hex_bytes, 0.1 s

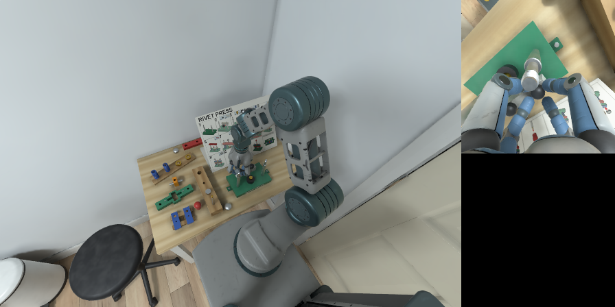R 44 720 465, 0 100 0, -56 0 83, 27, tips 0 -23 157, 23 0 157, 0 23 157, -23 0 157. Base. Head -28 52. Camera 793, 0 79 62, 100 0 0

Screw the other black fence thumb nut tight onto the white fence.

82E84C808800800800D32800800800800800800800800800800800800800800800800800
